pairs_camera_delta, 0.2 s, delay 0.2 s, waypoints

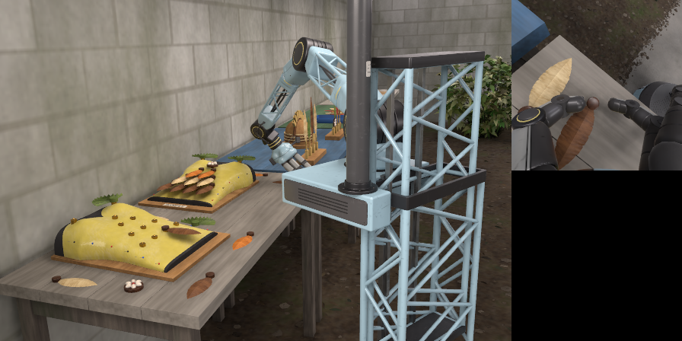R 196 30 2161, 60 77 22, 25 7 -97, 36, tips 0 -31 158, 30 124 157, 0 28 160, -30 125 157. Base. Camera 1399, -4 -97 -25

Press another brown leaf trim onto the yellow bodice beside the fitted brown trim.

position x=+0 y=+13 z=+4 rotation rx=+0.3 ry=-0.2 rz=+0.1 grip=+1 thumb thumb_x=+0 thumb_y=+0 thumb_z=+0 index index_x=+0 index_y=+0 index_z=+0 middle middle_x=+0 middle_y=+0 middle_z=-1 ring ring_x=+0 ring_y=+0 ring_z=+0 | base forward=+0 left=+0 turn_left=+0.0
